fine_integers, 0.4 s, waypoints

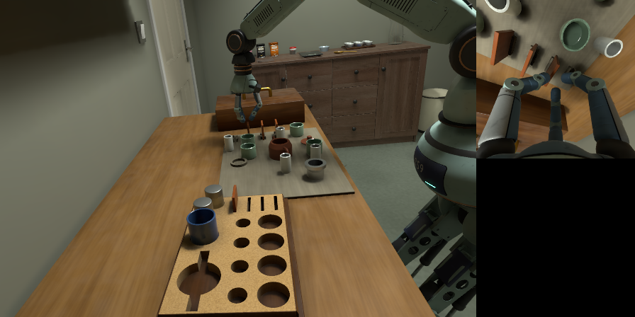R 519 -318 93, 4 0 -100, 100 -3 4, 22, tips 0 -19 147, 16 10 146, -16 10 146. Base. Camera 520 782 437, 3 -91 -41, -99 1 -11
51864,-31814,9268,22340,21670,492,2175,0,-1892,14658,1601,972,14627,-1630,969,14618,0,0,0

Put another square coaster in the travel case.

51786,-32335,8958,22309,21618,458,2155,0,-1896,14654,1616,969,14623,-1644,966,14614,-9,3,0
